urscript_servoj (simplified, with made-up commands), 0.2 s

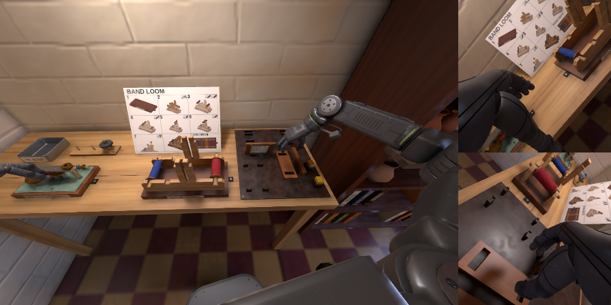R joints 82 73 -86 89 116 -69 -69, 493 -367 108, 4 -10 -99, 23 97 -9, 49, tips 13 9 104, 20 70 106, 5 70 105, -9 34 55, -18 33 50. L joints 132 99 -110 122 96 -74 0, 401 380 237, 0 0 -100, -91 42 0, 81, tips 13 10 103, 18 -89 104, 3 -90 105, -11 -90 102, -24 -88 86. Torso joints 697. Base. Head -14 46. Camera 131 -20 541, 67 -17 -72, -25 -97 0
right: servoj([1.4320, 1.2779, -1.5077, 1.5476, 2.0217, -1.2000, -1.1991])
right: rq_move(101)
right: set_thumb([0.013, 0.009, 0.104])
right: set_index([0.020, 0.070, 0.106])
right: set_middle([0.005, 0.070, 0.105])
right: set_ring([-0.009, 0.034, 0.055])
right: set_little([-0.018, 0.033, 0.050])
left: servoj([2.3018, 1.7361, -1.9261, 2.1229, 1.6767, -1.2980, -0.0060])
left: rq_move(0)
left: set_thumb([0.013, 0.010, 0.103])
left: set_index([0.018, -0.089, 0.104])
left: set_middle([0.003, -0.090, 0.105])
left: set_ring([-0.011, -0.090, 0.102])
left: set_little([-0.024, -0.088, 0.086])
set_torso([0.697])
set_base([0.000, 0.000, 0.0000])
set_head([-0.2489, 0.7999])

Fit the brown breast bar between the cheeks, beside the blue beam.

right: servoj([1.3775, 1.2869, -1.5064, 1.3939, 2.0525, -1.2314, -1.3841])
right: rq_move(99)
right: set_thumb([0.013, 0.008, 0.104])
right: set_middle([0.005, 0.070, 0.106])
right: set_little([-0.018, 0.033, 0.049])
set_base([0.000, 0.000, -0.0002])
